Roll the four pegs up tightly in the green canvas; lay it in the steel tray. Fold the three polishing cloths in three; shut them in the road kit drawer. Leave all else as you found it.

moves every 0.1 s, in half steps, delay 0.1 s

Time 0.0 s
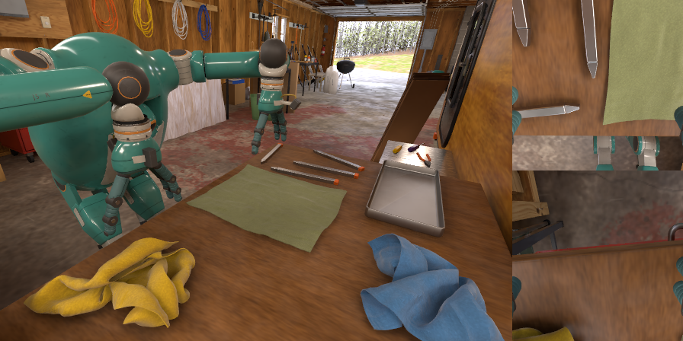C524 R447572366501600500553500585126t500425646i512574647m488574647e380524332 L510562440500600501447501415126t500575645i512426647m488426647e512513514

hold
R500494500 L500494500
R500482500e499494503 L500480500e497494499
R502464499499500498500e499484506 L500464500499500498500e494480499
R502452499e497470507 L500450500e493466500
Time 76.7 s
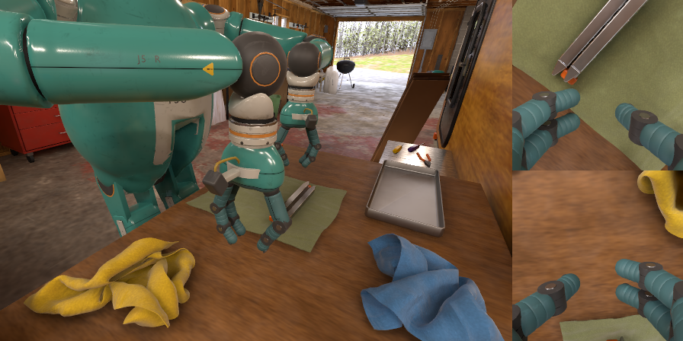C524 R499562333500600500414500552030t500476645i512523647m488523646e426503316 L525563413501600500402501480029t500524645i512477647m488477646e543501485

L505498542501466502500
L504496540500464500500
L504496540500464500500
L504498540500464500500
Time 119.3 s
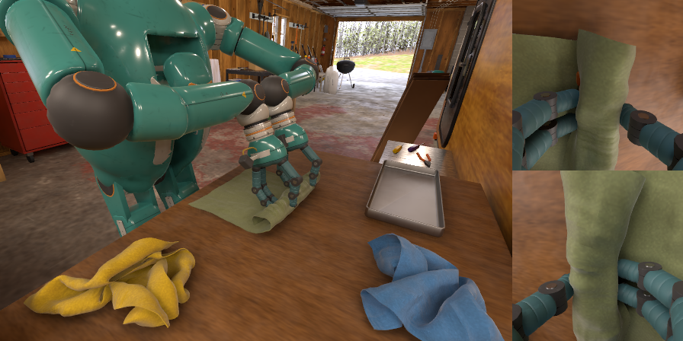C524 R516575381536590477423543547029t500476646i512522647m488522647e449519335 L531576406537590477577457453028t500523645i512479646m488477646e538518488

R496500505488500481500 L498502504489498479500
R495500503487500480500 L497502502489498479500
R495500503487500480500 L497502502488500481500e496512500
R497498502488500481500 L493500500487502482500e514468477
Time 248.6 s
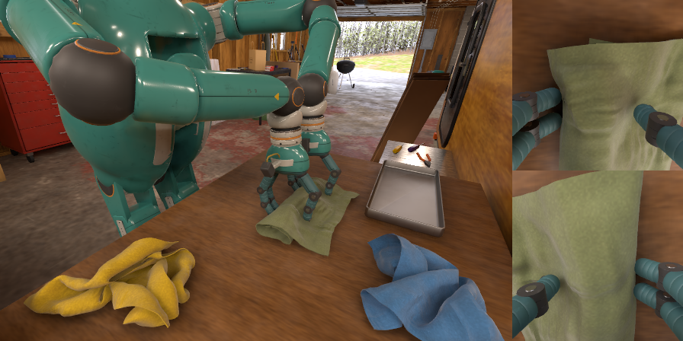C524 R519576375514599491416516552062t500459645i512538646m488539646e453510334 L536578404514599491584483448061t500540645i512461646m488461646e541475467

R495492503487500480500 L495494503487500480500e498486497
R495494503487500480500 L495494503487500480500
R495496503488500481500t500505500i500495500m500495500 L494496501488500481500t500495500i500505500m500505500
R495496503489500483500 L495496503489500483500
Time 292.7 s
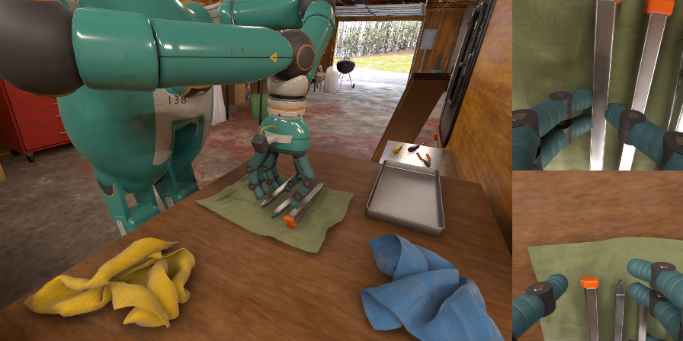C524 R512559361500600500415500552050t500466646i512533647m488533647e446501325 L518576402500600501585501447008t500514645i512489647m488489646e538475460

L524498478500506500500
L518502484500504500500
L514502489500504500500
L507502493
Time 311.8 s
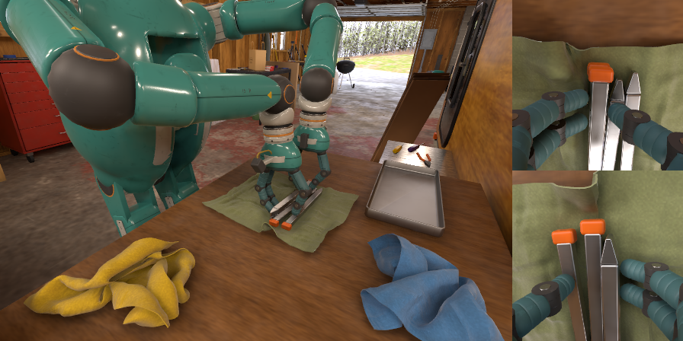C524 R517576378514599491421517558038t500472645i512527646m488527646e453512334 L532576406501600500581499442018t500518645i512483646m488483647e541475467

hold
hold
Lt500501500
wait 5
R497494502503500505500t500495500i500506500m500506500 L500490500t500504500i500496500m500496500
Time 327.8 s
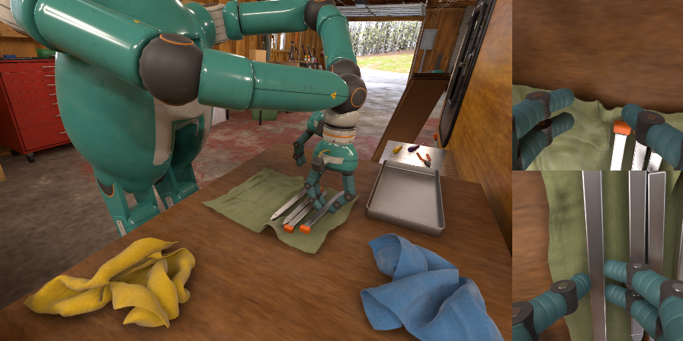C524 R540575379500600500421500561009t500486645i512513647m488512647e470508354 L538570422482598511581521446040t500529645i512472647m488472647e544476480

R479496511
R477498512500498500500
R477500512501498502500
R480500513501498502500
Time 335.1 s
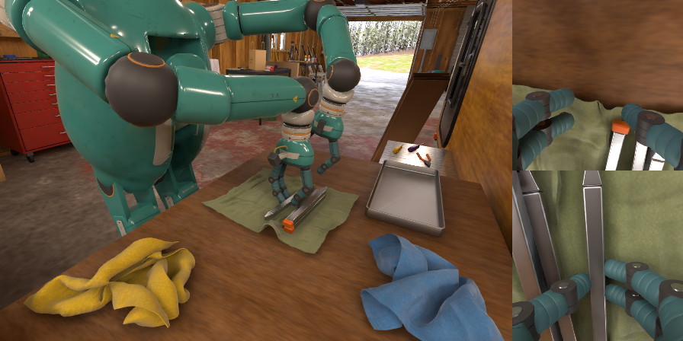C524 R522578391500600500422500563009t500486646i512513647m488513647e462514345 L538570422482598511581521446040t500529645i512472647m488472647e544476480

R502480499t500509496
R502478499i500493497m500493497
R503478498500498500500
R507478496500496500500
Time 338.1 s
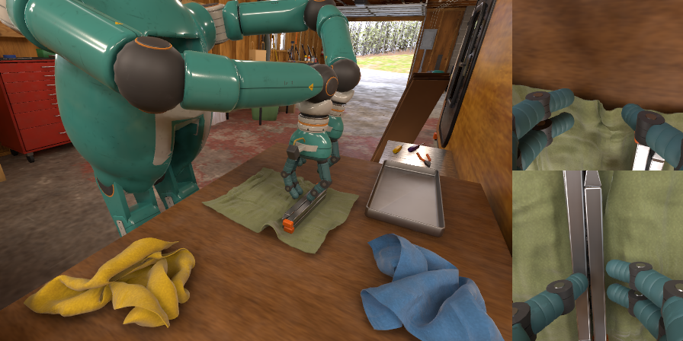C524 R529572386500600500417500556016t500483646i512516647m488516647e465509347 L538570422482598511581521446040t500529645i512472647m488472647e544476480

hold
hold
Rt500496500i500504500m500503500 L508498495499500498500t500495500i500505500m500506500
R500498500m500503499 L519496488498498497500
R500496500 L526494481497498495500i500505500m500506500e497492488
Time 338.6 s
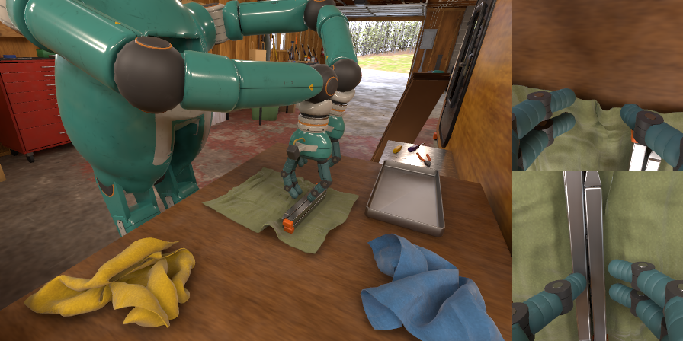C524 R529572386500600500417500556021t500481646i512518647m488518647e465509347 L539570421483598511582520446035t500527645i512475647m488475647e544476479

R500496500e501490497 L531492478496496493500t500496500i500504500m500504500
R500496500 L533494477496496493500t500494499i500505499m500506499
Rt500497499i500503499m500504500 L530496477496496493500t500498500i500503500m500504500
R500500500t500492499i500508499m500508500 L529500475497498492500t500496501i500504501m500505500
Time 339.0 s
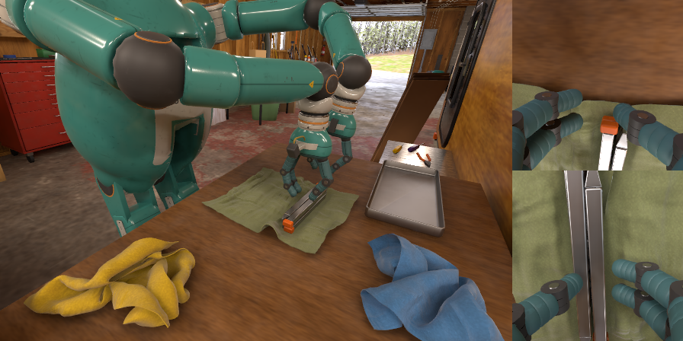C524 R529571386500600500417500556025t500478646i512520647m488520646e465508346 L546568416487599507584515448023t500521645i512480646m488481647e543475477

R501500497t500493500i500507500m500508500 L530500472496500490500t500497501i500504501m500505500
R501500494 L527502467494500490500t500496500i500505500m500505500
R503500493500502500500 L526502465494500490500t500494500i500506500
R503502493i500501500 L523504465494500490500t500493498i500505498m500504498
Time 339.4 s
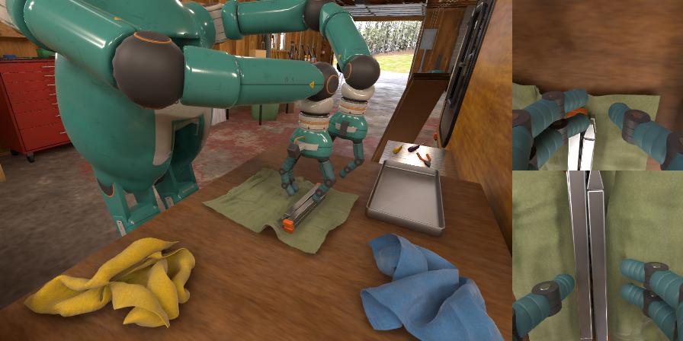C524 R529571385500600500417500556039t500471646i512527647m488528646e465508346 L552569410494600504585507448015t500517646i512485647m488486647e542476473

R503502493500502500500 L518506465494500490500t500485494i500511496m500511496
R501502494 L512506467496500493500t500497499i500503499m500503499
R501502497 L510508470497500495500t500495498i500505499m500505499
R501506497 L504514472t500507503i500496502m500495502
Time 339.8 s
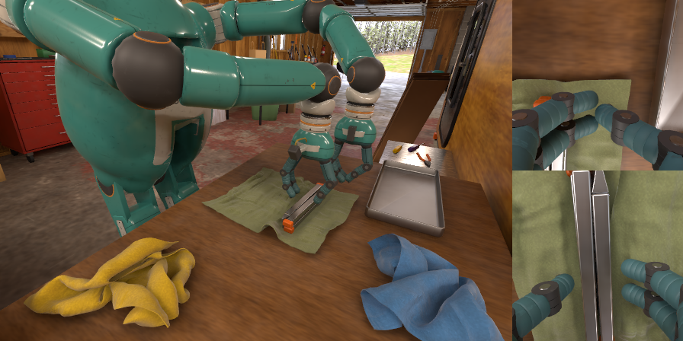C524 R529571384500600500418500557040t500471646i512528647m488528646e465508346 L556570402500600500585501447000t500508643i512492645m488493644e541478467

R500510500 L499518475i500496502m500495502
R500514500 L496522479
R500516500 L497522483t500502501
R500516500 L497522492
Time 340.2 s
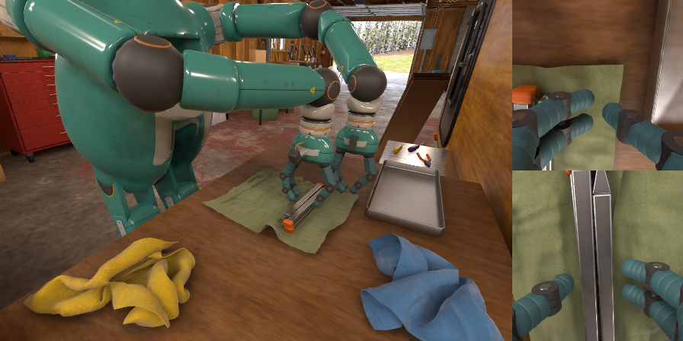C524 R529573384500600500418500558040t500471646i512528647m488528646e465509346 L556574397500600500585500447007t500513645i512489647m488489646e539482462

R500514500 L499520498
R500512500 L501516502
R500510500 L502512499
L500506500
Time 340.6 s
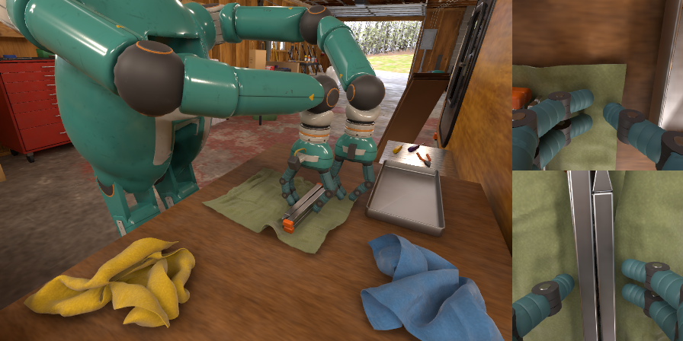C524 R529576384500600500418500557040t500471646i512528647m488528646e465510347 L556578396500600500585500447008t500513645i512488647m488488646e539485460

hold
hold
hold
Rt500505500i500496500m500496500
Ri500495500m500495500 L502502499
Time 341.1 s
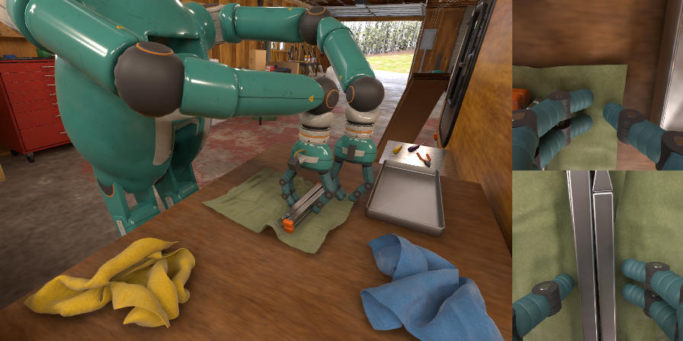C524 R529577384500600500418500557040t500471646i512528647m488528646e465511347 L556579396501600500585499447008t500513645i512488647m488488646e539485460

R500502500t500506500i500495500 L500504500
Rt500501500i500495500m500495500 L500504500
Rt500503499i500499500m500499500 L500504500
Rt500509497i500495498m500495498
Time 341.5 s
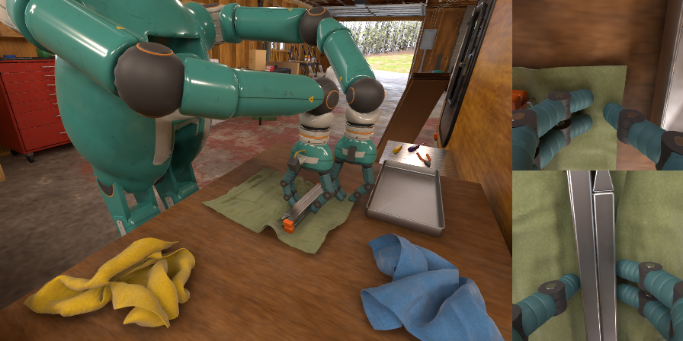C524 R529577384500600500418500557029t500476646i512522647m488522646e465511347 L556579396501600500585499447008t500513645i512488647m488488646e539486460

Rt500514495i500491497m500491497 L500502500
Rt500513495i500491497 L500504500
Rt500512496i500490497m500491498
Rt500511497i500491498 Li500499500
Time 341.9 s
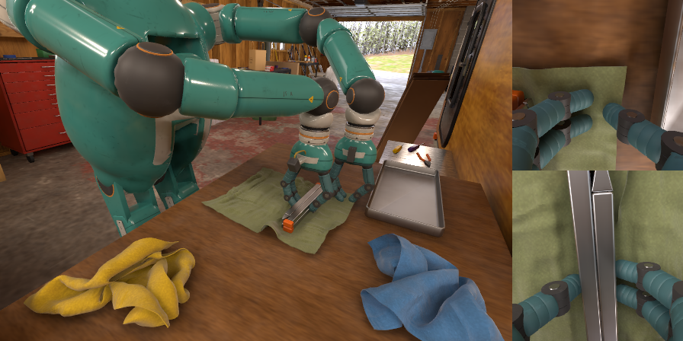C524 R529577384500600500418500557023t500480644i512520646m488521646e465511347 L556579396501600500585499447008t500513645i512488647m488488646e539486460

Rm500492498
Rt500510497i500493498m500493498
Rt500498501i500501501m500500501
R498500501 Lt500500501
R497500502 Lm500499500
R493500504
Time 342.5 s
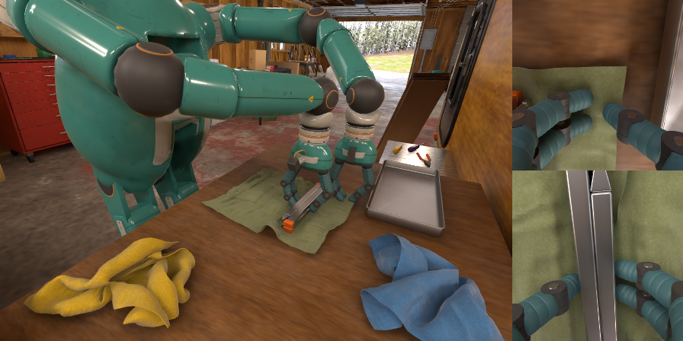C524 R529577384500600500418500557026t500478646i512521647m488521647e465511347 L556579396501600500585499447008t500513645i512488646m488488646e539486460

R492500505
R492500505
R492500505 Lt500501500
R493500507t500502499
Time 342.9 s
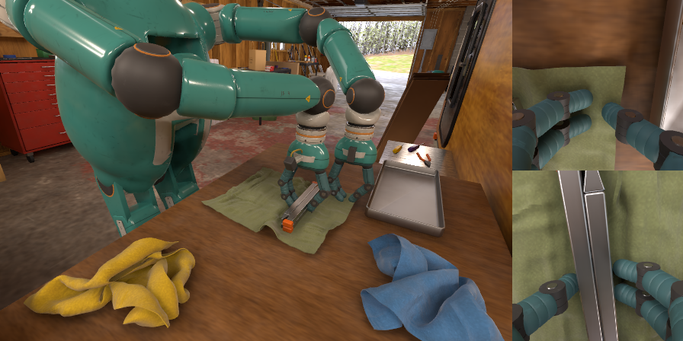C524 R528577385500600500418500557027t500477646i512521647m488521647e464511346 L556579396501600500585499447008t500512646i512488646m488488646e539486460

R493500507 Lt500502500
R495500503
R497500502
Lt500501501m500500501
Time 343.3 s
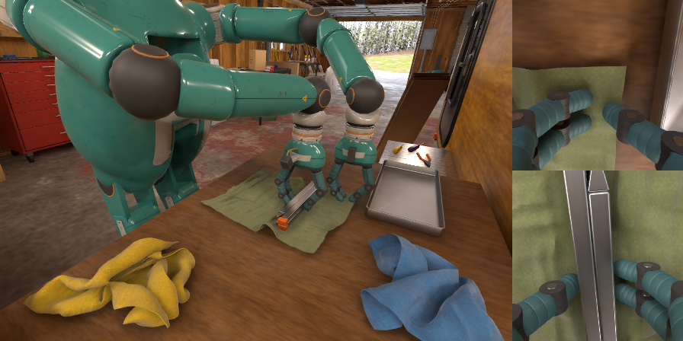C524 R526577386500600500418500557027t500477646i512521647m488521647e463512346 L556579396501600500585499447008t500513645i512488646m488488646e539486460

Rt500502499
hold
Rt500502499m500499499
Rt500502500
hold
Rt500499500i500502500m500501500 Lt500502501
Rt500497500i500504500m500503500 L498502501
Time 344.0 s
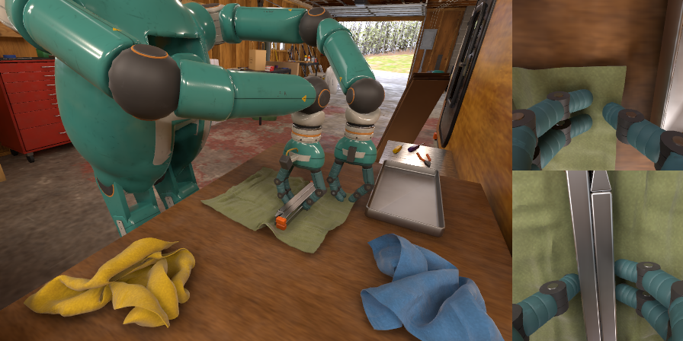C524 R526577386500600500418500557026t500478645i512521647m488521646e463512346 L556579396501600500585499447008t500513646i512488646m488488647e539486460

Rm500503500 L498500501m500499500
Rt500498500 L500498500
Ri500500499 L500496500t500502500i500499500
R500494500t500499500 L500494500t500504500i500497500m500497500
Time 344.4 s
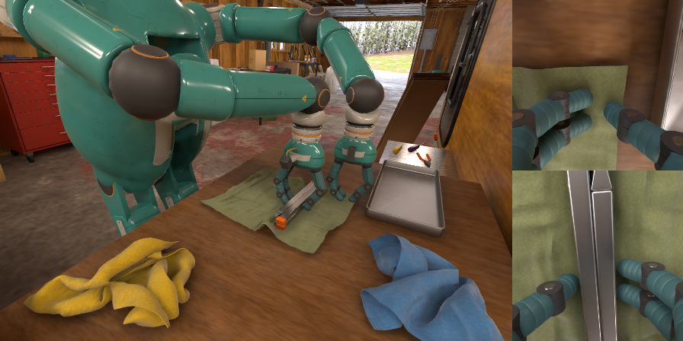C524 R526577386500600500418500557032t500475645i512525647m488524646e463512346 L556579396501600500585499447009t500514646i512488646m488488647e539486460

R499486498 L500492500t500502499
R499476498 L500492500
R498470497t500502500i500499500m500499500 L500492500m500498500
R499474491t500504499i500498500m500497500 L500494500t500505500i500494500m500494500
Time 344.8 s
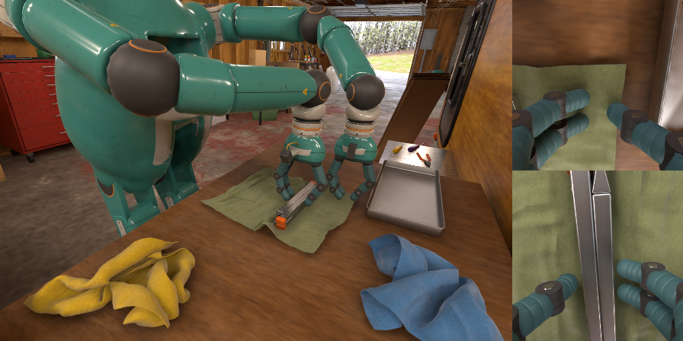C524 R526573386500600500418500557033t500475645i512524646m488524646e463510345 L556577396501600500585499447014t500517645i512485647m488485647e539485461

R502484485500498500500t500501500i500500501m500499500 L500496500
R509494473500494500500t500504499i500497500m500497499 L499498498
R516498457500490500500t500513496i500490497m500490497 L496498498t500502500
R519500451500492500500t500501500i500499500m500499500 L495498496500498500500
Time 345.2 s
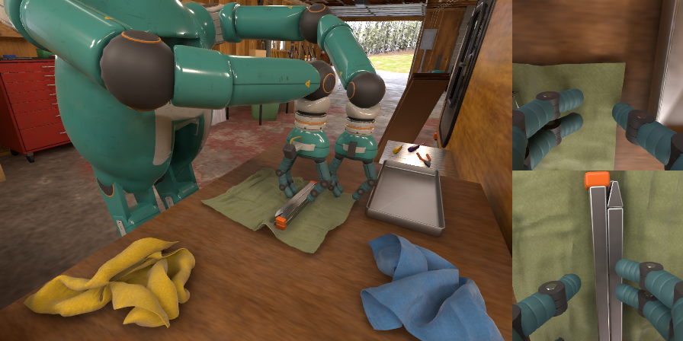C524 R527570381500600500416500555026t500479645i512522646m488522646e463508343 L556576396501600500585499447024t500521646i512480647m488480647e539484461

R519500451500494500500i500501500m500501501 L494500494
R518504453i500503502 L488500489
R519508455t500497501i500501501 L482500483
R517512463 L482500483
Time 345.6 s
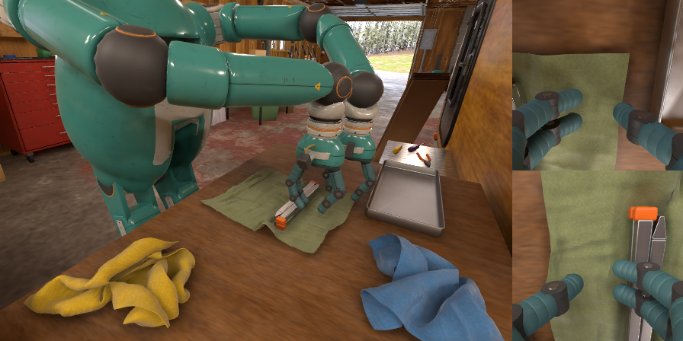C524 R531570371500600500414500552025t500479645i512521647m488520646e462506342 L554576394501600500586499448025t500522646i512479647m488479647e538484460

R513514475 L486502485
R507518489 L492502491
R501520497 L498504497
R499520498 L500506500
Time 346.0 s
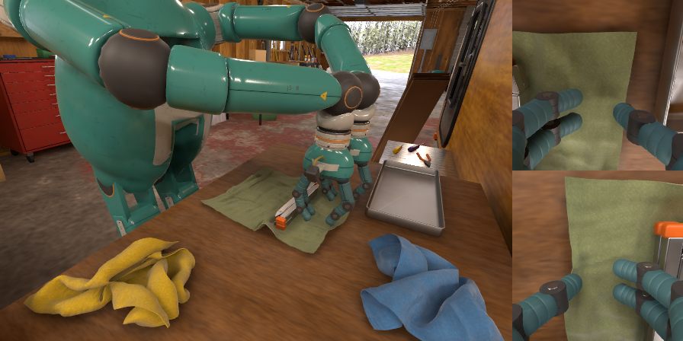C524 R534574366500600500414500552026t500478645i512521647m488521646e463507343 L551576392501600500585499448026t500522646i512479647m488479647e537484457

R500516500 L500508500
R500510500
hold
hold
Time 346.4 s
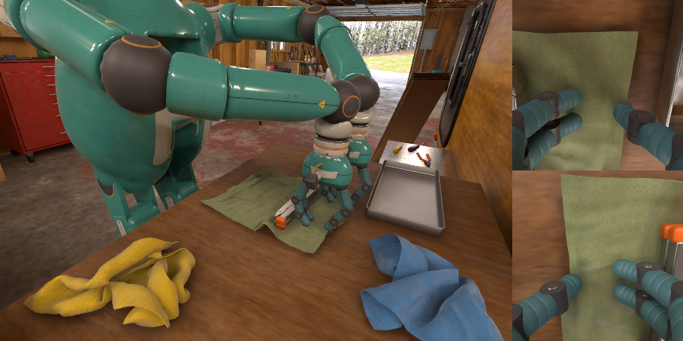C524 R533576366500600500414500552026t500478645i512521647m488521646e463509343 L551578392501600500585499448026t500522646i512479647m488479647e537485457

R498506501 L500504500
R497510502 L500510500
hold
R500502500
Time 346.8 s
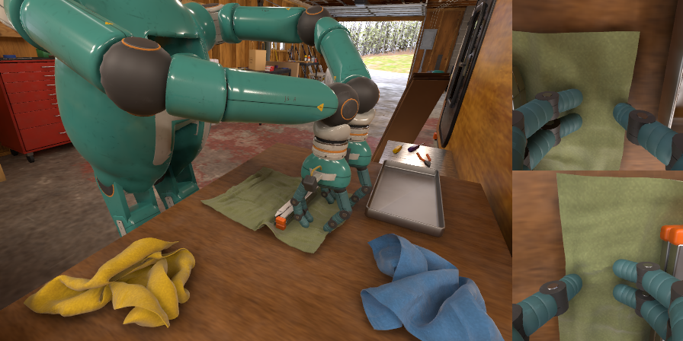C524 R533578366500600500414500552026t500478645i512521647m488521646e462510343 L551579392501600500586499448026t500522646i512479647m488479647e537486456

hold
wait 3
R500502500 L500502500
R500504500 L500506500
R500506500 L500506500
